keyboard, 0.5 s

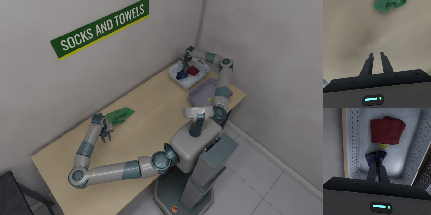R 227 1401 1409, -9 99 11, 68 14 -72, 9. L -367 1345 668, 0 100 0, 94 0 35, 28. Base. Camera 1487, 1 82 58, 100 -1 0

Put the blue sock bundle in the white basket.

R> d24 f37 s27 i5 j5 z23
